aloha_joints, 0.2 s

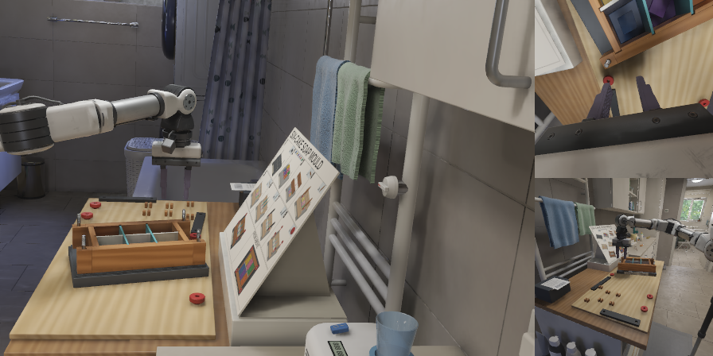R joints 55 101 -83 100 -78 95 -46, 744 -39 145, 0 0 -100, -100 -2 0, 40. Torso joints 617. Camera 760 -1424 552, 14 96 -25, 99 -13 7
[0.967, 1.760, -1.447, 1.740, -1.359, 1.657, -0.800, 0.36, 0.617]

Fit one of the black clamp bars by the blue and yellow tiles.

[0.869, 1.752, -1.483, 1.674, -1.377, 1.636, -0.726, 0.36, 0.617]
